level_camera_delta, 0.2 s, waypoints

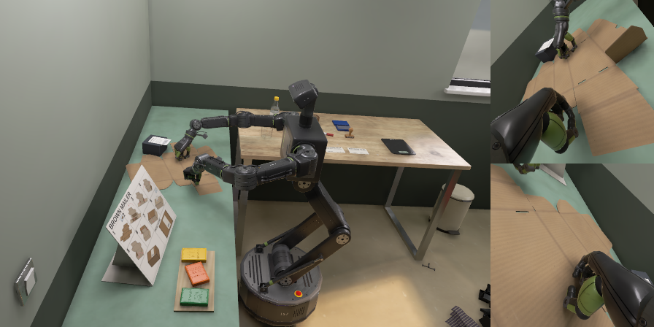R -266 1134 1933, -2 100 0, -65 -2 -76, 7, tips 17 31 104, 18 63 105, 6 44 68, -10 41 61, -21 40 55. L -164 1097 1639, 0 100 0, 57 0 -82, 0, tips 17 -40 105, 20 -50 107, 7 -45 63, -10 -43 56, -22 -42 52. Base. Camera 1130, 5 50 86, 100 -9 0

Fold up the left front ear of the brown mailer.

R501505501501498499504t500498502i499502502m500500502r500500502l500500502 L499500500500500500501t502488493i502510493m500499498r500499499l500499499 B499500500
